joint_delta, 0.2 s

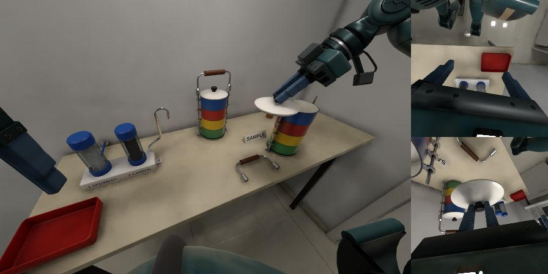R joints 118 75 -86 103 126 -86 -31, 420 -280 265, 24 57 -79, -93 38 -1, 23. L joints 149 56 -99 127 -39 102 -106, 241 198 263, 0 0 -100, 0 100 0, 110. Torso joints 259. Base. Camera 114 -17 400, 78 -16 -61, -20 -98 0

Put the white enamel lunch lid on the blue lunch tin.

R488499512397497432420477 B500500500
